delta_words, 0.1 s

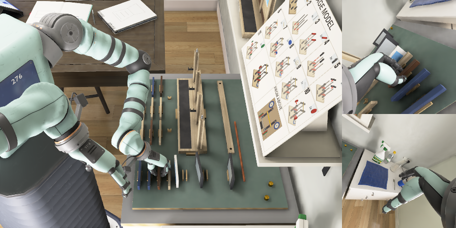R -130 653 388, 0 100 0, 85 0 -53, 81, tips 13 -10 103, 18 89 104, 3 90 105. L -40 1076 659, 0 100 0, -100 0 0, 8, tips 13 -29 104, 17 -50 105, 4 -49 105. Base. Camera 1106, 0 76 65, 100 0 0

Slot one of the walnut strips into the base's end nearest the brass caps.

L up 1 close 7t500498500i500503500m500505500 B500500500
